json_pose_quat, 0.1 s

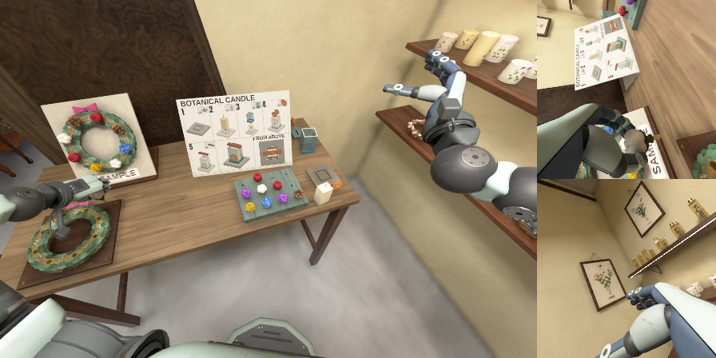R 554 -206 498, 80 60 0, 55 -74 39, 81, tips 13 -10 103, 18 89 104, 3 90 105, -11 90 102. L 433 560 161, 32 49 -81, -84 55 -1, 29, tips 13 -17 104, 20 -59 105, 5 -59 105, -9 -36 47. Base. Camera 130 9 674, 63 7 -77, 11 -99 0
{"right": {"position": [0.554, -0.206, 0.498], "rotation": [0.086, -0.613, -0.349, -0.703], "gripper": 0.081, "thumb": [0.013, -0.010, 0.103], "index": [0.018, 0.089, 0.104], "middle": [0.003, 0.090, 0.105], "ring": [-0.011, 0.090, 0.102]}, "left": {"position": [0.433, 0.560, 0.161], "rotation": [0.270, -0.454, 0.837, 0.143], "gripper": 0.029, "thumb": [0.013, -0.017, 0.104], "index": [0.020, -0.059, 0.105], "middle": [0.005, -0.059, 0.105], "ring": [-0.009, -0.036, 0.047]}, "base": [0.000, 0.000, 0.000]}

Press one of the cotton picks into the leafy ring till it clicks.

{"right": {"rotation": [0.086, -0.613, -0.349, -0.704]}, "left": {"position": [0.410, 0.612, 0.156], "rotation": [0.267, -0.472, 0.827, 0.149], "gripper": 0.014, "thumb": [0.015, -0.034, 0.100], "index": [0.019, -0.050, 0.103], "middle": [0.005, -0.052, 0.103]}}
